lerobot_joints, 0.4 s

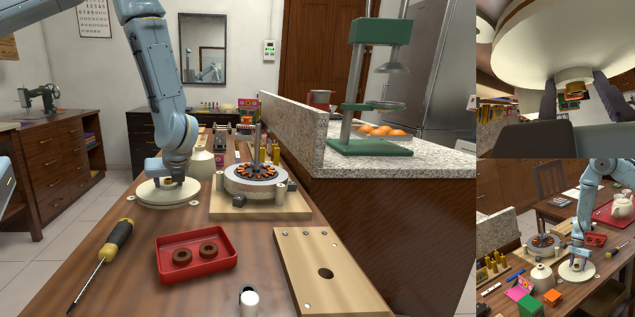R joints 0 54 -9 115 74 46 9, 540 43 36, 17 52 -84, -95 31 1, 47. Torso joints 582. Base. Camera 323 -576 312, 53 79 -31, 84 -55 2
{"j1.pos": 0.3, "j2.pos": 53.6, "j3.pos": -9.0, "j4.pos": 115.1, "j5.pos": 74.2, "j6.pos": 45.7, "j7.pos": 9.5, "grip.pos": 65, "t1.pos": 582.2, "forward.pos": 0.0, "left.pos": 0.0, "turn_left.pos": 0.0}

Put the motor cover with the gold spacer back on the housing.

{"j1.pos": -0.1, "j2.pos": 51.0, "j3.pos": -9.7, "j4.pos": 115.7, "j5.pos": 71.5, "j6.pos": 46.3, "j7.pos": 12.1, "grip.pos": 52, "t1.pos": 582.3, "forward.pos": -0.1, "left.pos": -0.1, "turn_left.pos": 0.0}
